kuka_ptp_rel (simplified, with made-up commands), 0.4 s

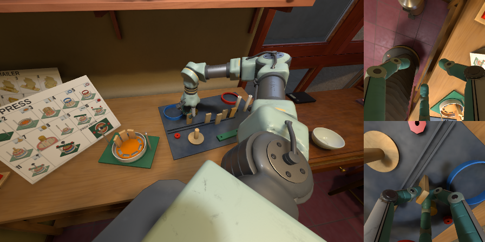R joints 106 79 -120 103 -117 89 -155, 397 -494 77, 0 0 -100, 88 -47 0, 5, tips 0 -14 145, 5 7 142, -5 7 143. L joints 96 54 -82 106 -128 125 19, 472 294 218, 0 0 -100, 98 18 0, 60, tips 0 38 147, 33 -19 147, -33 -19 146. Torso joints 370. Base. Head -49 46. Camera 78 -62 586, 45 -52 -72, -76 -65 0

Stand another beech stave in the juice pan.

R: PTP_REL {A1 4.60, A2 0.01, A3 1.71, A4 1.28, A5 -0.74, A6 7.55, A7 -0.23}
R: GRIP(30.1)
L: GRIP(60.3)
